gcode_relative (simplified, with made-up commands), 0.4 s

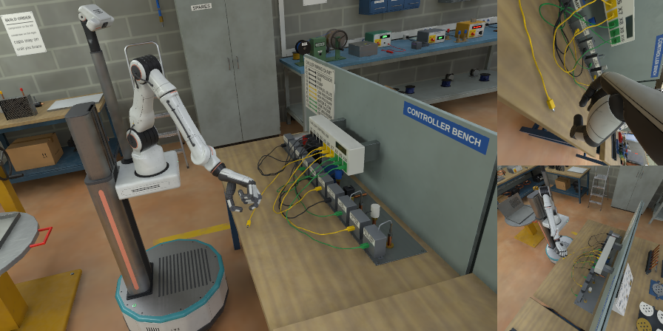R 439 -437 91, -4 -55 -83, 100 -8 0, 10, tips 25 44 155, 25 89 157, 9 61 105, -14 57 94, -30 56 84. Base. Camera 284 -1569 912, 14 87 -47, 97 -22 -11

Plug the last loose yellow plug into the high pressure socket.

G91 G1 X-3.3 Y-11.6 Z-5.3 A0.0 B-0.2 C-1.2 S9.5
